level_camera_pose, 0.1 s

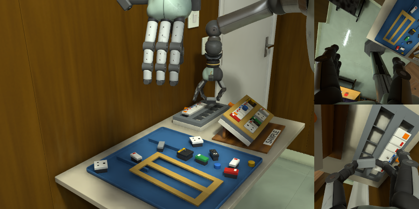R 242 490 1382, 0 100 -1, -98 0 18, 39, tips 0 -29 144, 23 78 145, 0 27 146, -23 78 145. L 23 142 585, 0 100 0, 28 0 96, 126, tips 0 76 145, 23 -74 147, 0 -74 147, -23 -74 147. Base. Camera 598, -1 35 94, 100 2 0
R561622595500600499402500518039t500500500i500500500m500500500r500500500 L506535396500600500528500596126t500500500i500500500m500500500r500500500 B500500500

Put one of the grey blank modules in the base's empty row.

R566624602500600499411501545024t500520494m500471489
